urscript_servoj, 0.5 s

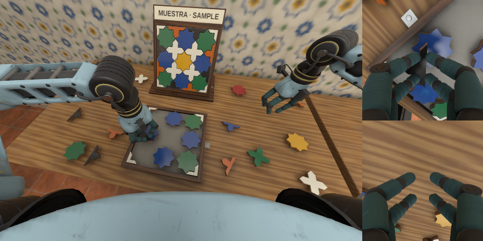R joints 105 78 -98 111 -84 95 -63, 422 -357 68, -1 1 -100, 10 -100 -1, 19, tips 19 -18 131, 19 18 131, -19 18 131, -19 -17 131. L joints 100 50 -89 137 -79 92 38, 309 126 67, 1 1 -100, 64 -77 0, 5, tips 19 11 130, 19 -10 131, -19 -11 131, -19 10 131. Torso joints 573. Base. Head 0 57. Camera 122 -1 439, 54 0 -84, 0 -100 0
servoj([1.8405, 1.3643, -1.7175, 1.9367, -1.4689, 1.6615, -1.0972]) # right
rq_move(211) # right
set_thumb([0.019, -0.018, 0.131]) # right
set_index([0.019, 0.018, 0.131]) # right
set_middle([-0.019, 0.018, 0.131]) # right
set_ring([-0.019, -0.017, 0.131]) # right
servoj([1.7492, 0.8681, -1.5524, 2.3973, -1.3866, 1.5998, 0.6589]) # left
rq_move(243) # left
set_thumb([0.019, 0.011, 0.130]) # left
set_index([0.019, -0.010, 0.131]) # left
set_middle([-0.019, -0.011, 0.131]) # left
set_ring([-0.019, 0.010, 0.131]) # left
set_torso([0.573])
set_base([0.000, 0.000, 0.0000])
set_head([-0.0013, 1.0004])

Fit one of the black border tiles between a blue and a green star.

servoj([1.8093, 1.2824, -1.7278, 1.3711, -1.5165, 1.6499, -1.6759]) # right
set_thumb([0.019, -0.019, 0.131]) # right
set_ring([-0.019, -0.018, 0.131]) # right
servoj([1.7451, 0.2905, -1.5311, 2.1766, -1.3872, 1.5539, 0.3847]) # left
rq_move(255) # left
set_thumb([0.019, 0.004, 0.127]) # left
set_index([0.019, 0.002, 0.125]) # left
set_middle([-0.019, 0.002, 0.125]) # left
set_ring([-0.019, -0.002, 0.125]) # left
set_base([0.000, 0.000, -0.0002])
set_head([-0.0039, 1.0003])
